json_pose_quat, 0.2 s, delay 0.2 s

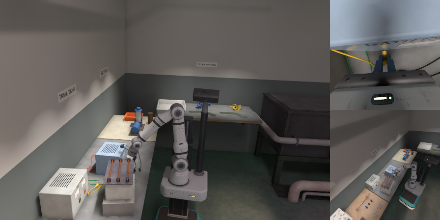R 139 -397 56, 1 -38 -92, -100 -5 0, 11. Base. Camera 1695 118 1048, -94 -14 -31, -16 99 4
{"arm": {"position": [0.139, -0.397, 0.056], "rotation": [0.135, 0.710, -0.677, 0.138], "gripper": 0.011}, "base": [0.000, 0.000, 0.000]}

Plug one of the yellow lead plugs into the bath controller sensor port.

{"arm": {"position": [0.139, -0.410, 0.057], "rotation": [0.139, 0.709, -0.677, 0.141], "gripper": 0.000}}
